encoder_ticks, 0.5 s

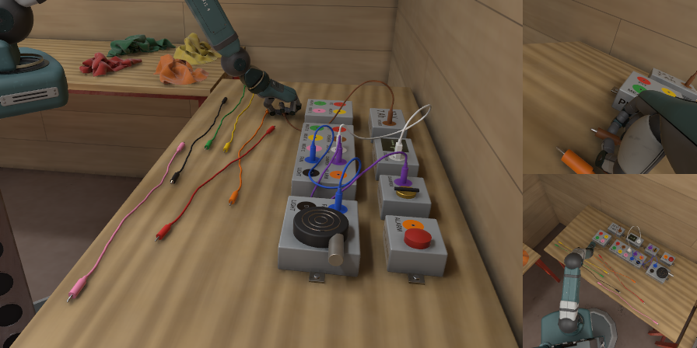R joints 16 57 95 -17 32, 699 -150 -4, 29 25 -93, 76 -65 6, 0, tips 18 36 105, 19 58 107, 6 43 66. Torso joints 681. Base. Camera -119 -1151 481, 53 71 -46, 81 -59 0
2229,2691,3131,1855,2410,0,18,36,105,19,58,107,6,43,66,681,0,0,2048

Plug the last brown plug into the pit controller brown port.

2232,2723,3185,1664,2681,0,18,37,105,18,57,106,6,44,67,681,0,0,2048
